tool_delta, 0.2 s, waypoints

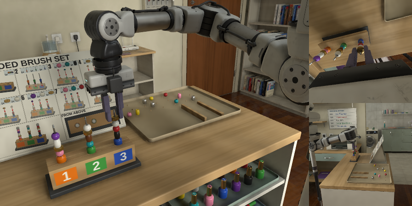R -115 273 571, 1 100 2, 87 -2 49, 21. Base. Camera 426, -1 39 92, 100 3 0

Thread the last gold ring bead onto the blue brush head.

R500500503500500500495 B500500500
